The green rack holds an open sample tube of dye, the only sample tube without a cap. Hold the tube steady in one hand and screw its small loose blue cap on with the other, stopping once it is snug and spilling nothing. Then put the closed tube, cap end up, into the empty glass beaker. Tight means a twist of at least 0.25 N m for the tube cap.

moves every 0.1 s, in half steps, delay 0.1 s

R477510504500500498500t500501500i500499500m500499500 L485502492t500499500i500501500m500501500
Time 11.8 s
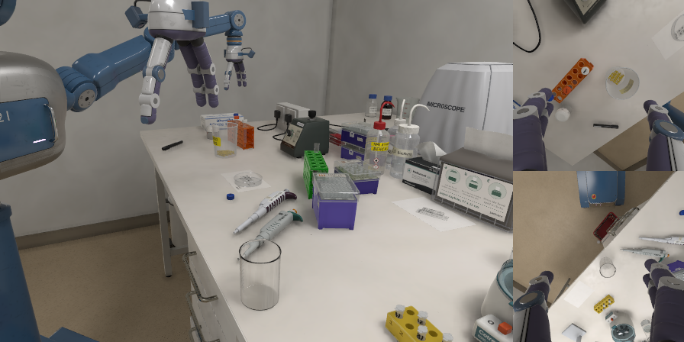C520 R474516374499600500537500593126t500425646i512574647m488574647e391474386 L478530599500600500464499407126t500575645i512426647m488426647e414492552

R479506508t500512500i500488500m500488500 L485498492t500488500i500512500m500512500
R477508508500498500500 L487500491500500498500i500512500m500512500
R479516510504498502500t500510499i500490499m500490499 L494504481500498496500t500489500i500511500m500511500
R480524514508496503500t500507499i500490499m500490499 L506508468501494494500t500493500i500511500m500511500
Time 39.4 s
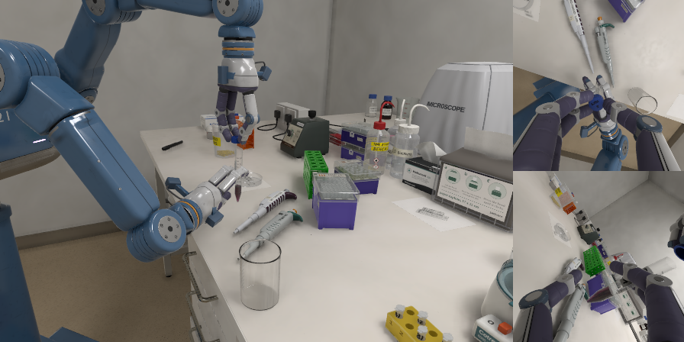C520 R487566421544500590542412479048t500468646i512524646m488542647e405504381 L491537417498600500565501424012t500514645i512485646m488485646e416470457

L496508502
L496508502
L494508503
L492508503
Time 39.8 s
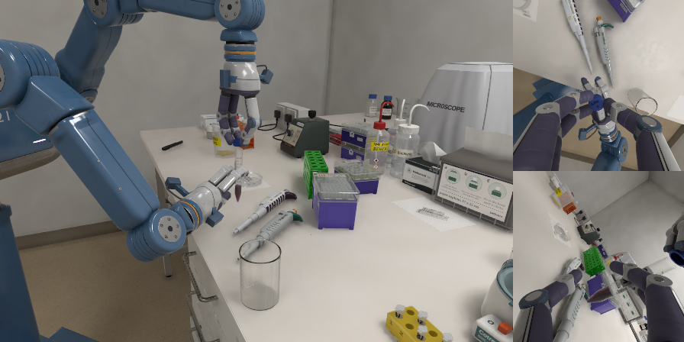C520 R487566421544500590542412479048t500468646i512524646m488542647e405504381 L492539417498600500565501424012t500514645i512485646m488485646e417471457

L490506503
L490506503
L492504501
L494504501
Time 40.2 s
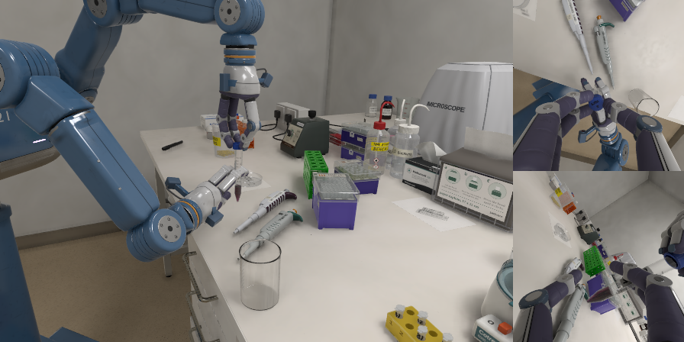C520 R487566421544500590542412479048t500468646i512524646m488542647e405504381 L492540417498600500565501424012t500514645i512485646m488485646e417471456

L494504503
L492504503
L490504503
hold
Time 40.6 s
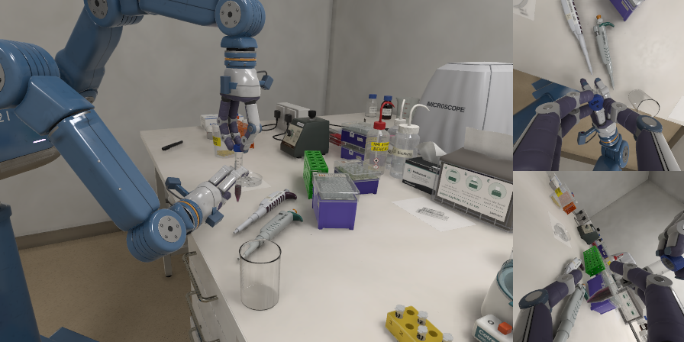C520 R487566421544500590542412479048t500468646i512524646m488542647e405504382 L492541417498600500565501424012t500514645i512485646m488485646e417471456

L492502501
hold
L492502501
L492502503
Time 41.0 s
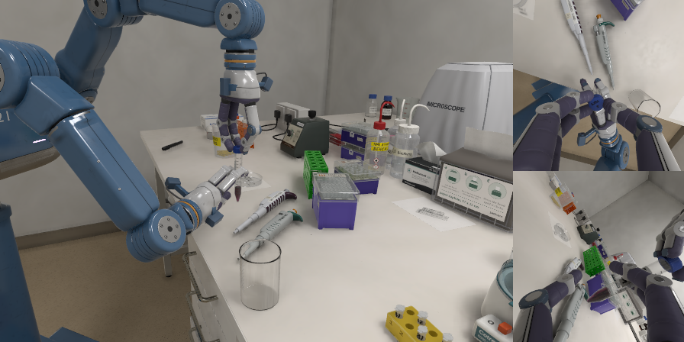C520 R487566421544500590542411479048t500468646i512523646m488541647e405504381 L492542416498600500565501424012t500514645i512485646m488485646e417471456

L492502503t500491497i500508497m500508498
hold
Lt500490496m500509497
Lt500488495i500509496
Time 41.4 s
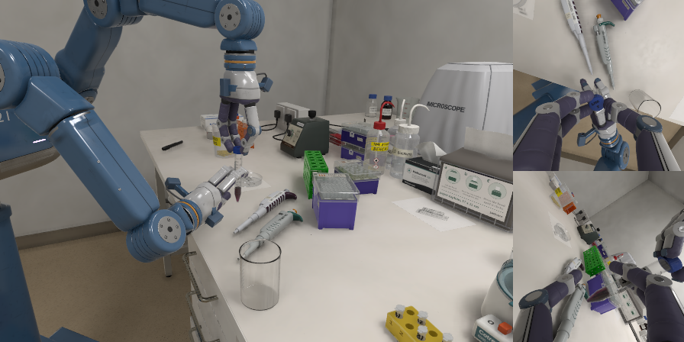C520 R487566421544500590542412479047t500468646i512523645m488541647e405504381 L492542417498600500565501424013t500515646i512485646m488485647e417471456

Lt500487494i500510496m500510496
Lt500486494m500511496
hold
hold
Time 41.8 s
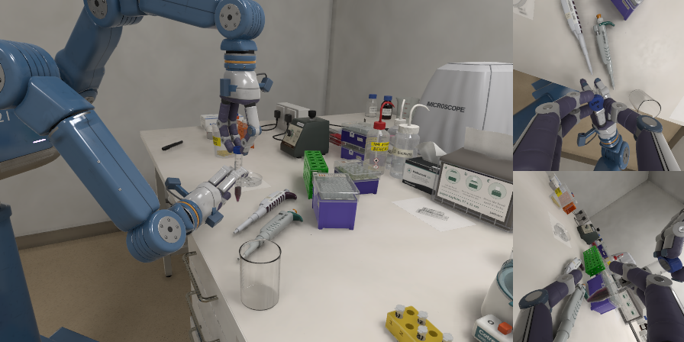C520 R487566421544500590542412479047t500468646i512523645m488541647e405504381 L492542417498600500565501424012t500515645i512486646m488485646e417471456

hold
hold
hold
L492500501500504500500
